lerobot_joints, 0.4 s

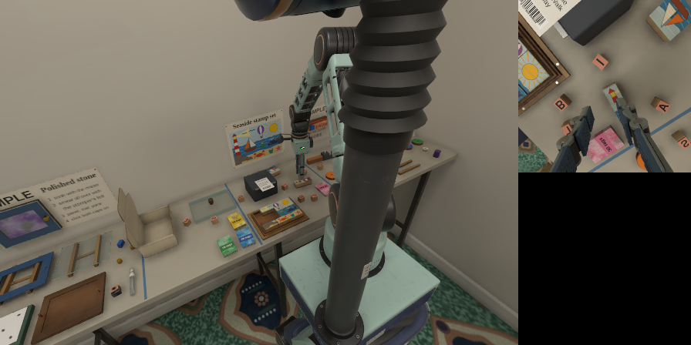R joints 27 38 10 101 -9 41 -81, 500 -171 892, -1 1 -100, 93 -38 -1, 38. Torso joints 379. Base. Camera -217 312 1519, 76 -30 -58, -44 -89 -11
{"j1.pos": 27.3, "j2.pos": 38.4, "j3.pos": 9.5, "j4.pos": 101.4, "j5.pos": -8.7, "j6.pos": 41.4, "j7.pos": -81.0, "grip.pos": 27, "t1.pos": 378.8, "forward.pos": 0.0, "left.pos": 0.0, "turn_left.pos": 0.0}

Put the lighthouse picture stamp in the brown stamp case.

{"j1.pos": 30.7, "j2.pos": 43.9, "j3.pos": 12.0, "j4.pos": 96.4, "j5.pos": -12.8, "j6.pos": 41.5, "j7.pos": -93.5, "grip.pos": 27, "t1.pos": 378.8, "forward.pos": 0.0, "left.pos": 0.1, "turn_left.pos": 0.0}
